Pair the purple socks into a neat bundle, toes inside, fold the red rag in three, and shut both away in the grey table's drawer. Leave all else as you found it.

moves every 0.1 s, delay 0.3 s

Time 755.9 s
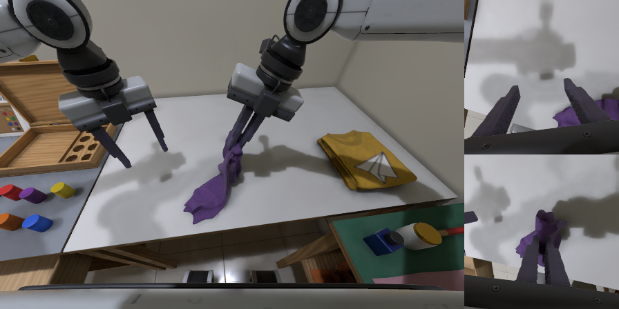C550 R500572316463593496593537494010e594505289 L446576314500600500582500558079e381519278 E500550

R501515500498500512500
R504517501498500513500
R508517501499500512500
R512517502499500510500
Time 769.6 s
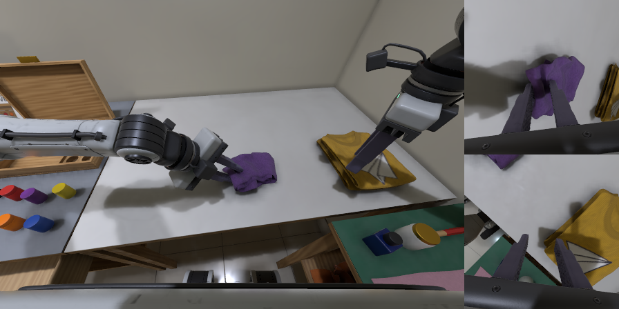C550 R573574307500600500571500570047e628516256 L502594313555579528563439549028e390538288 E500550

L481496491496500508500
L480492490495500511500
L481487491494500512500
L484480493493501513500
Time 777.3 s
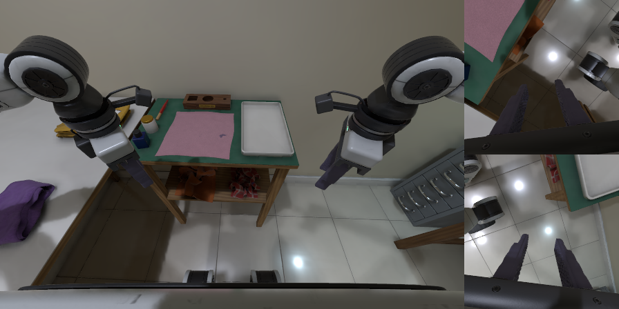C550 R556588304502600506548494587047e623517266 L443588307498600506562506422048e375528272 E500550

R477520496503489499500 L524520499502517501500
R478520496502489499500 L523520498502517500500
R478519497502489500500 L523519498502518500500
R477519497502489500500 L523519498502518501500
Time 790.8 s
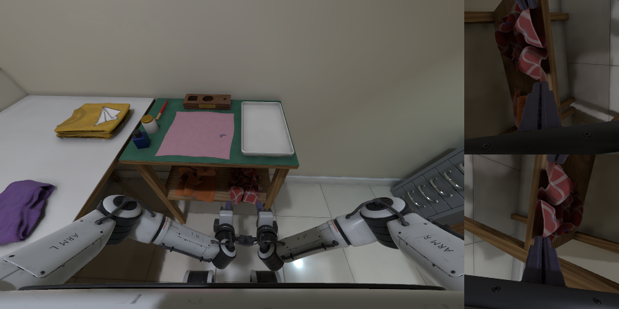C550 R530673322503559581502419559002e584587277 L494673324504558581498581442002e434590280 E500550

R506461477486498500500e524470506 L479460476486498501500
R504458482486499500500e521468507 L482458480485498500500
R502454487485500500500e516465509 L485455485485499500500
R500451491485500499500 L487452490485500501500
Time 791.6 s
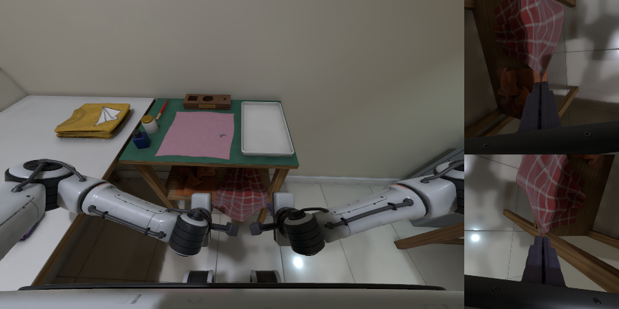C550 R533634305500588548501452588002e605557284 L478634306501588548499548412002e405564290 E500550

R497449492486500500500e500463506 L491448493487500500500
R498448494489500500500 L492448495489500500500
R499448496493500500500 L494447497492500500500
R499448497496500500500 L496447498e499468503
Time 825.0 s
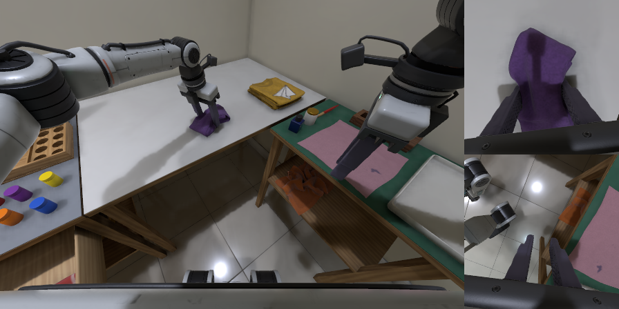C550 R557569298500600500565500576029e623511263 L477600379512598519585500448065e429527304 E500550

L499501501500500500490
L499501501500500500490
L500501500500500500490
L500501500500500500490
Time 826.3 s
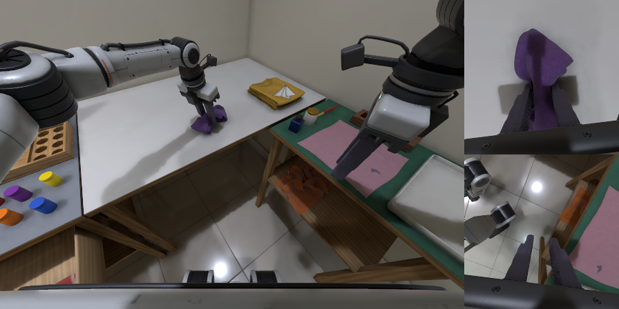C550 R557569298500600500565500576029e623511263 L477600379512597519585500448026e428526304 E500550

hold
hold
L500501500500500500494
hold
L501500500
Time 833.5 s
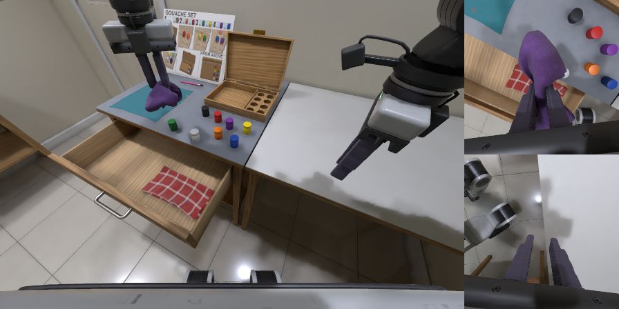C550 R557569298500600500565500576029e623511263 L449562354500600501599500512016e408504292 E500550

L457509490500518500500
L457510489499517501500
L458511490499516501500
L459513493500515500500
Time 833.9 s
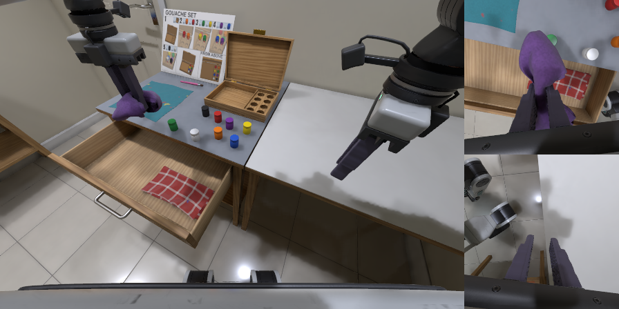C550 R557569298500600500565500576029e623511263 L431566350500600501599500486016e394507285 E500550

L462519499500512500500e486509488
L464526505500508501500
L467531510
L470536513500501500500
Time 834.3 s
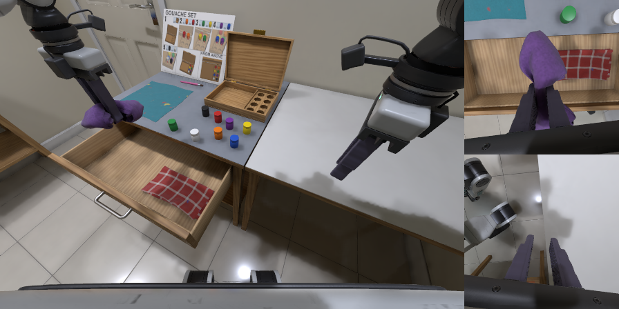C550 R557569298500600500565500576029e623511263 L412571346500600500592500462016e383513277 E500550

L476541512
L483544509
L491546505e501516505
L497548502e501515504
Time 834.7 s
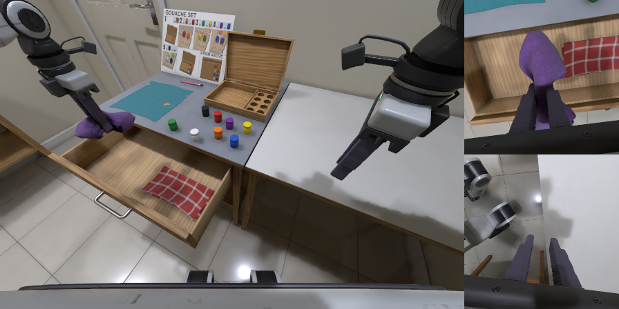C550 R557569298500600500565500576029e623511263 L397585350500600500589500455016e381518277 E500550

L500550500
L500551500
L500549500
L500545500
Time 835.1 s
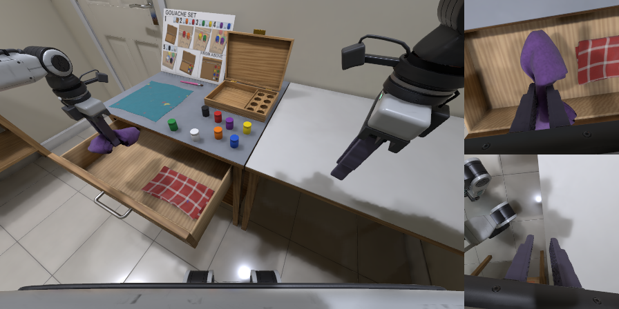C550 R557569298500600500565500576029e623511263 L392605352500600500589500455016e381526279 E500550

L500538500e506516506
L500531500e506512505
L501525500e505510503
L500520500
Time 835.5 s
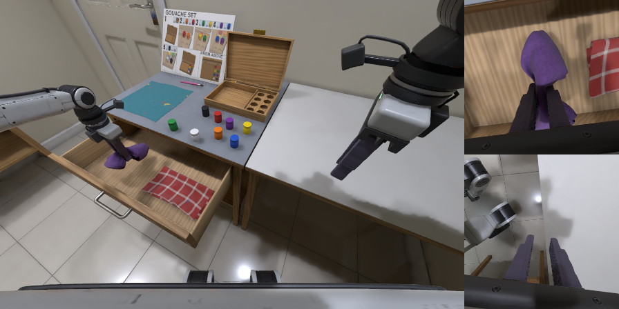C550 R557569298500600500565500576029e623511263 L392629352500600499589500455016e384538282 E500550

L500514501
L500508500
L500503500
L500501500
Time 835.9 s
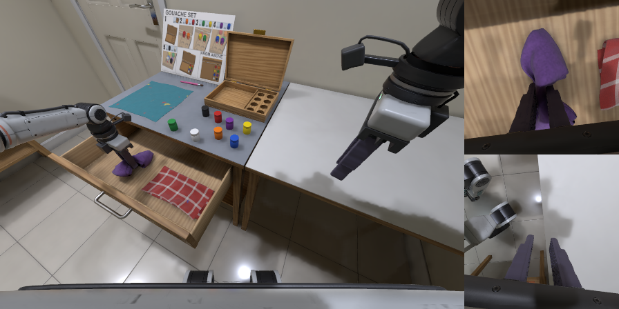C550 R557569298500600500565500576029e623511263 L392639352500600500589500455016e386541284 E500550

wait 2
L500500500500500500540
L500500500500500500540
L500500500500500500540
L500500500500500500540
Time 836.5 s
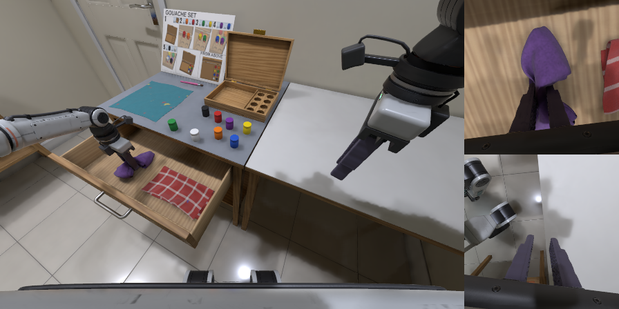C550 R557569298500600500565500576029e623511263 L392641352500600500589500455016e386542284 E500550

L500500500500500500540
L500500500500500500540
L500500500500500500525
hold
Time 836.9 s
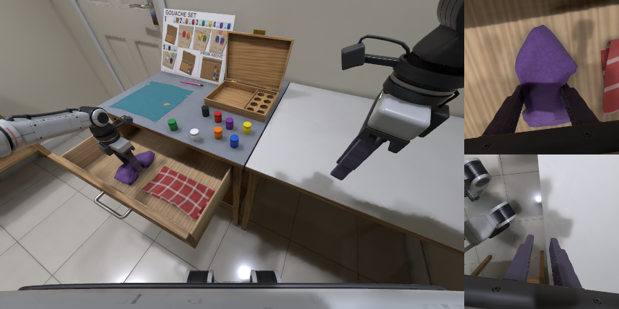C550 R557569298500600500565500576029e623511263 L392641352500600500589500455070e386542284 E500550

L500497500
L500489500
L500478500
L500464500
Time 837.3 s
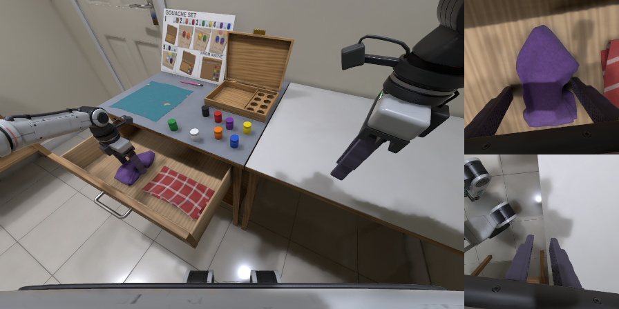C550 R557569298500600500565500576029e623511263 L392641352500600500589500455105e386542284 E500550

L501455500500500500475
L501451499e494476494
L502452498499500500460e495477494
L506454497499500500460e496481494
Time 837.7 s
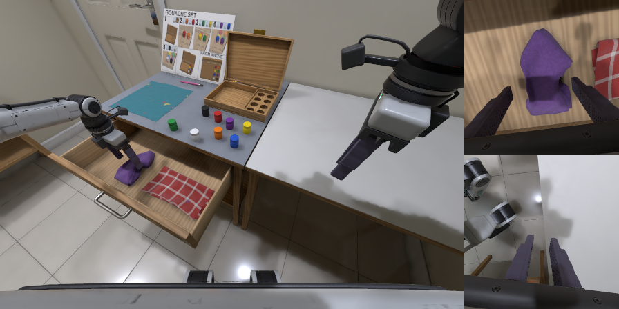C550 R557569298500600500565500576029e623511263 L392629352500600501590500455105e384538282 E500550

L507462497500500500460e497483495
L506474497500500500475
L505485497
L502494499
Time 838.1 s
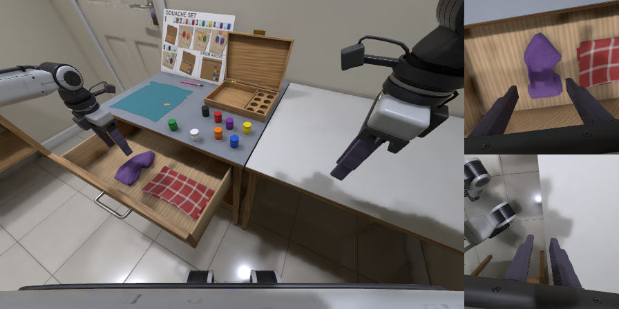C550 R557569298500600500565500576029e623511263 L394608351500600501589500455074e381528279 E500550

hold
hold
hold
hold
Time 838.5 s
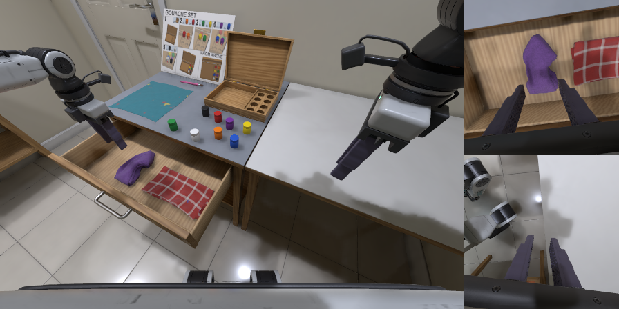C550 R557569298500600500565500576029e623511263 L395602351500600501589500455060e380525277 E500550

L501500493501499499486
L500501484502498499472
L499501473504497498500
L499501463505496496460
L499501458507495495460
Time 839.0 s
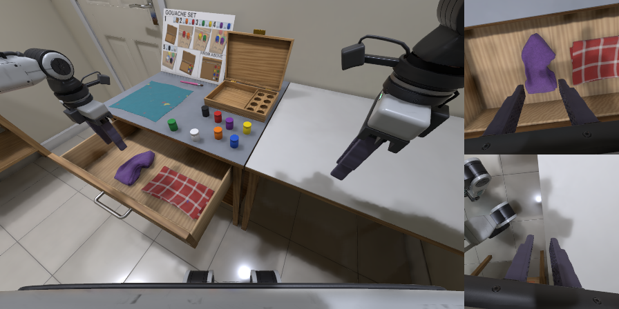C550 R557569298500600500565500576029e623511263 L396602348501600501590500456060e379525276 E500550

L500502455507495495461
L501502455507495495500
L500502455506495495500
L501505455507495495500
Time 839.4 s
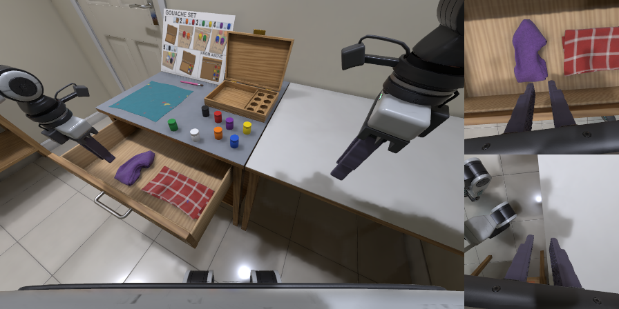C550 R557569298500600500565500576029e623511263 L395603332505599511593499462020e367527258 E500550

L503509457508496495500
L505515461509498494500e506522436
L508521466510499493500e512522437
L512526474511500493500e515516446
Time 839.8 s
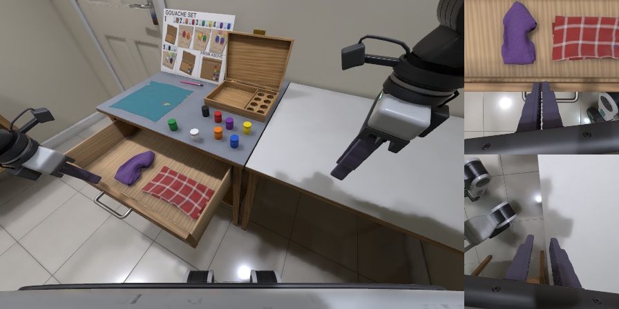C550 R557569298500600500565500576029e623511263 L395605312511597524595497469004e361535230 E500550

L513528481510500495500e514508460
L512524489508500496500e510504476
L509516495505500497500e506504488
L504508499
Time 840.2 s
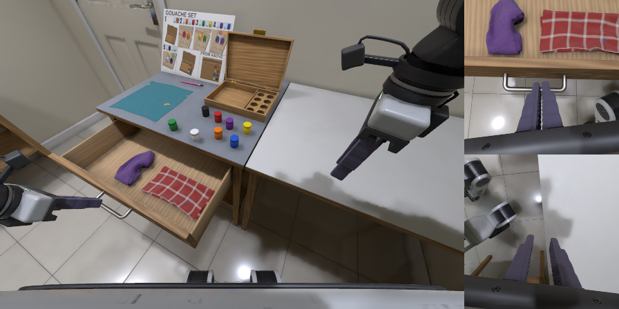C550 R557569298500600500565500576029e623511263 L400616298520589541595492470004e366544199 E500550

hold
hold
L500500500500500500500
hold
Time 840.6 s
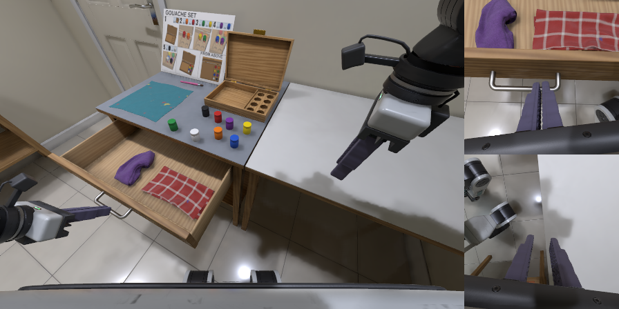C550 R557569298500600500565500576029e623511263 L402620297522587545595491469004e368545196 E500550

hold
L502502504
L505504510501500499500e493493513
L508505516503500499500e491490520
L510504520504500499500e490488525
L512502526504500498500e489487532
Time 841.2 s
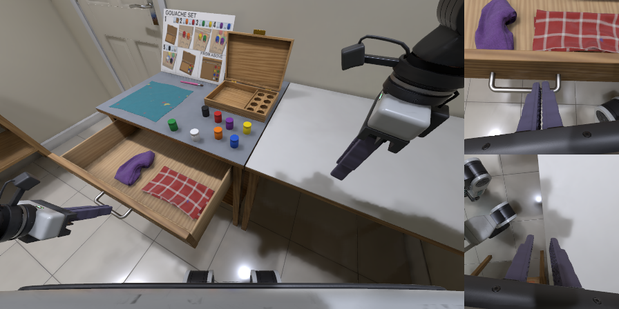C550 R557569298500600500565500576029e623511263 L403621298523586545595491469004e367545197 E500550

L515501532506500497500e490488538
L519501542509500496500e491490545
L521501546510500495500e494493549
L522500549510500495500
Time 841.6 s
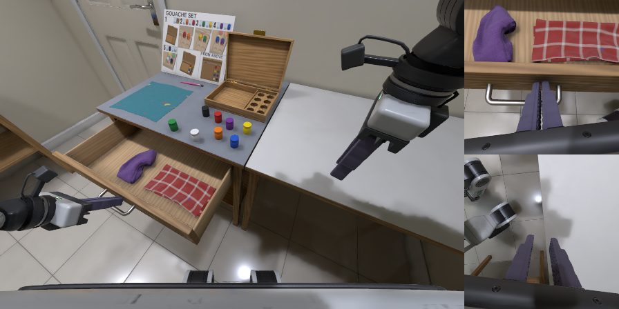C550 R557569298500600500565500576029e623511264 L409622310525582551594490468004e362538213 E500550

L522500549510500495500
L522500549510499495500
L522499548510499496500
L522499548510500496500
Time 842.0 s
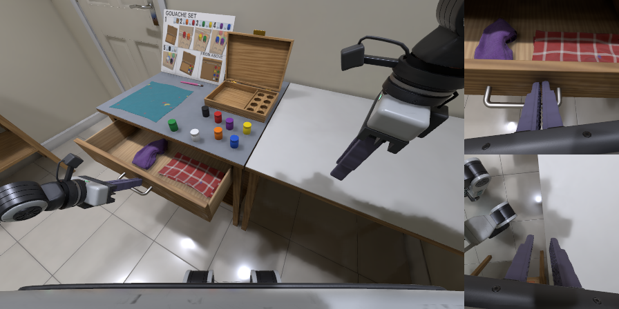C550 R557569298500600500565500576029e623511264 L417623327531573561594488467005e361537228 E500550

L522498547510500495500
L519498542509500495500
L517498537508499497500
L514497532506499498500
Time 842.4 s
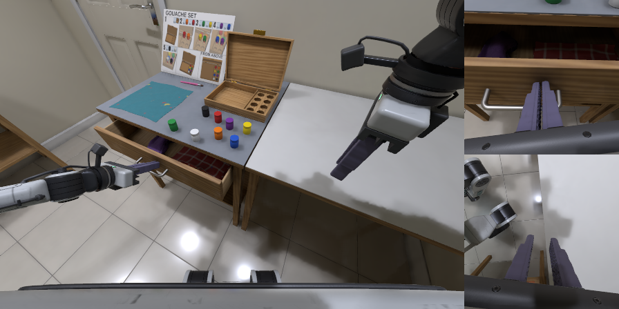C550 R557569298500600500565500576029e623511264 L427623346536561570593486465004e364540247 E500550

L511497527505499498500
L509497522
L507497519502500499500
L506497517
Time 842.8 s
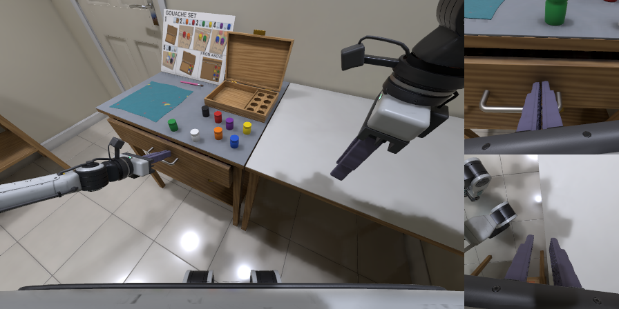C550 R557569298500600500565500576029e623511263 L434623359539553576592485464004e368550256 E500550

L505497514
L504497512
L503497509
hold
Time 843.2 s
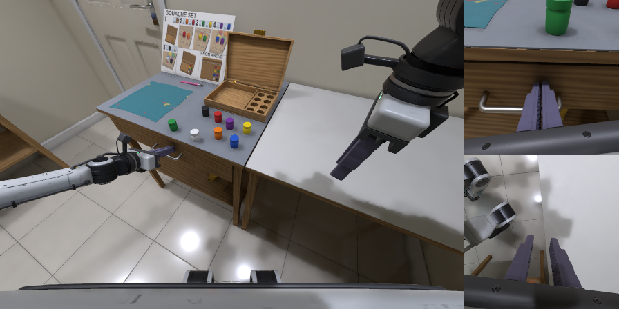C550 R557569298500600500565500576029e623511263 L437624365540551576591484463004e371553260 E500550

L501497505
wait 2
L501497505
L502497507
L502497508
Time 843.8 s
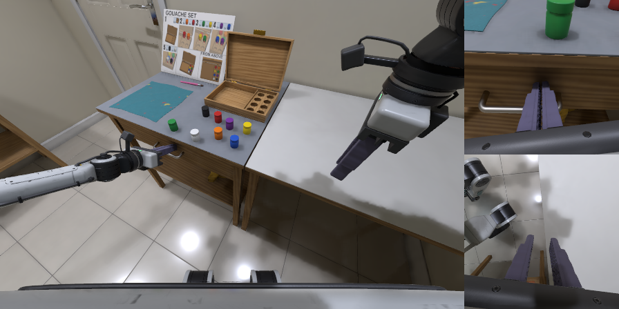C550 R557569298500600500565500576029e623511263 L438624367540551577592484463004e372553262 E500550

L502497508
L502497508
L502497508
L502497508
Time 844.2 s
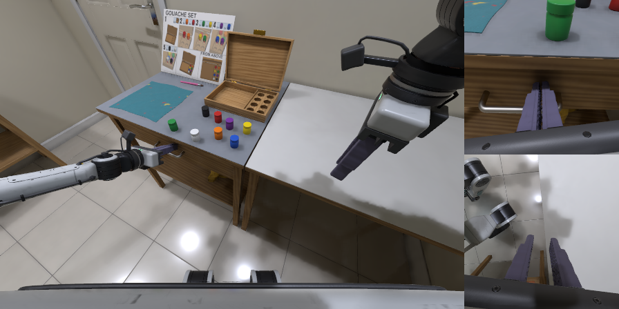C550 R557569298500600500565500576029e623511263 L438624368540551577592484463004e372553263 E500550

L502497508
L502497509
L502497509
L502497508
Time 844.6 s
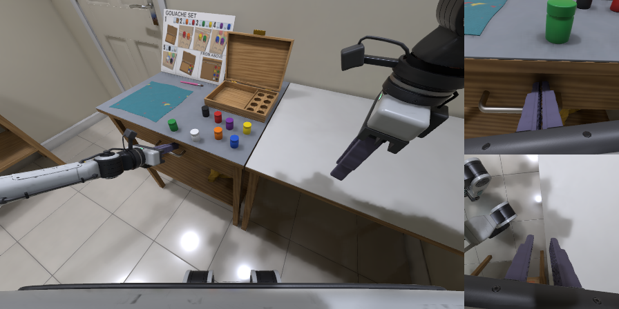C550 R557569298500600500565500576029e623511263 L439624369540551577592484463004e373553265 E500550

L503497509
L503497511
L500501500500500500500
hold
hold
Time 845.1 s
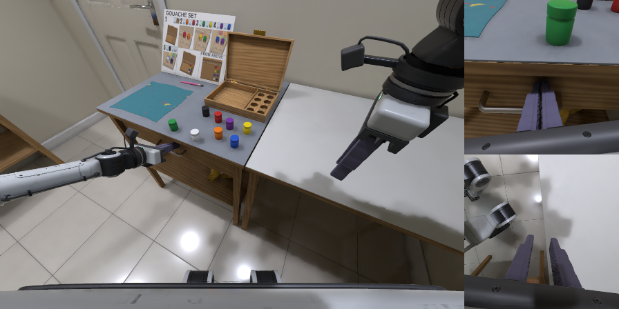C550 R557569298500600500565500576029e623511264 L440624370540551576591484463004e374553266 E500550

hold
L498498502
hold
L497498500
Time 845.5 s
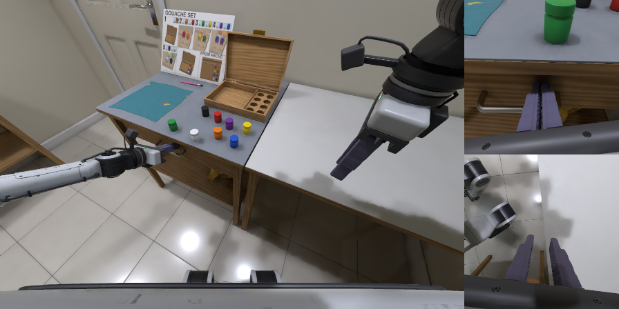C550 R557569298500600500565500576029e623511263 L440624370540551576591484462004e374554265 E500550

L494497495
L492496486499499501507
L486493475
L480491467499499502531
L477488463497499502500
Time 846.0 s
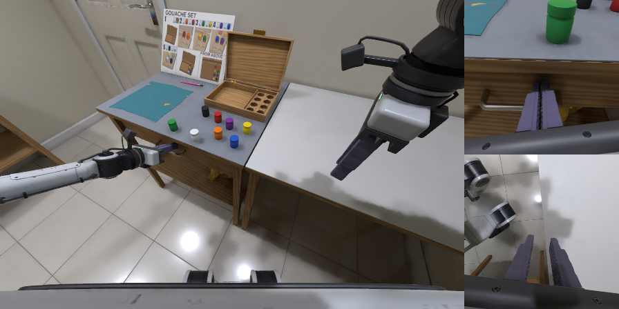C550 R557569298500600500565500576029e623511263 L438623368540551576592484463004e373553264 E500550

L476485464495500503540
L476485468493500504540
L478485471493500504500
L479485472493500503512
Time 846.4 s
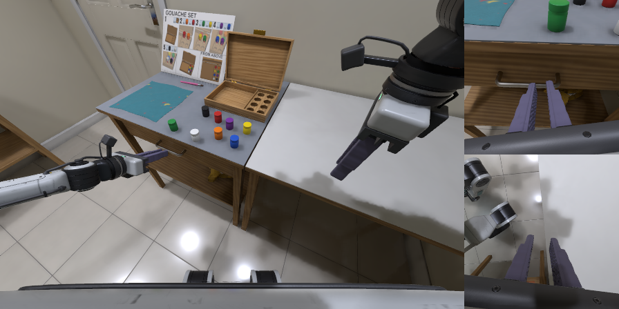C550 R557570298500600500565500576029e623511263 L429618354537555575593486465029e366546253 E500550

L479485471492500503500
L482486473492501503500
L487489479494501502500
L492493488496501502500
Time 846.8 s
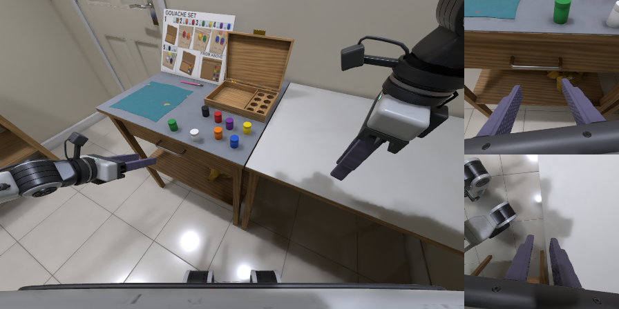C550 R557570298500600500565500576029e623511263 L419611341533564569594487467070e362536239 E500550

L496497495
hold
hold
hold
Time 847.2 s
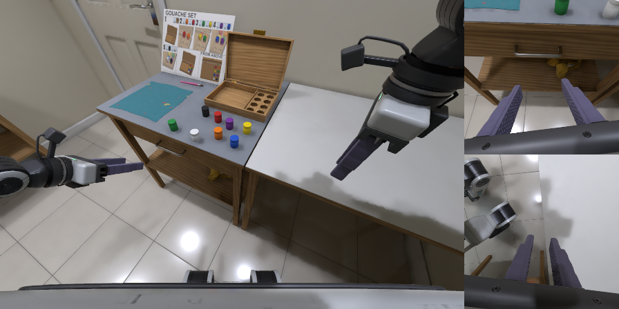C550 R557569298500600500565500576029e623511263 L414607333532571563594488467070e361537226 E500550

hold
hold
L499501500
hold
L499500500
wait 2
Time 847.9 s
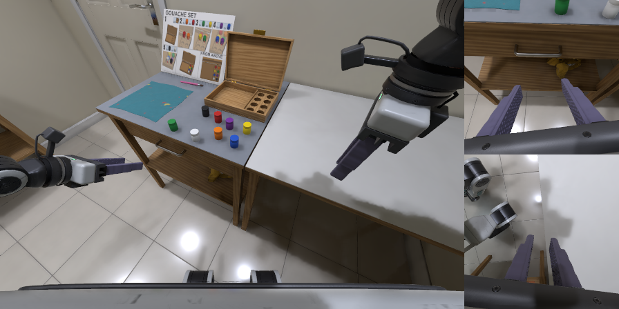C550 R557569298500600500565500576029e623511263 L414607333531571563594488467070e361537226 E500550

hold
hold
hold
hold
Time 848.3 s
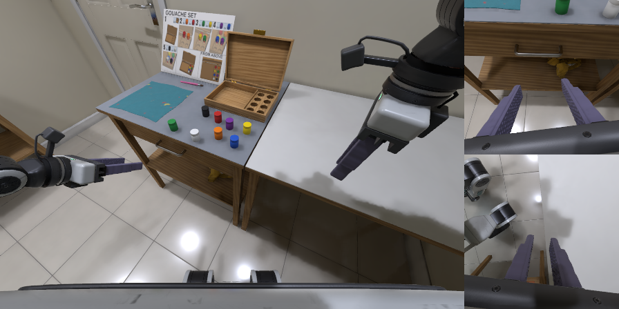C550 R557569298500600500565500576029e623511263 L414607333531571563594488467070e361537226 E500550

hold
hold
hold
hold
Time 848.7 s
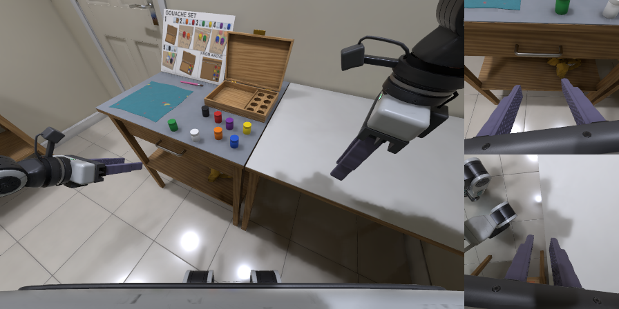C550 R557569298500600500565500576029e623511263 L414607333531571563594488467070e361537226 E500550

done
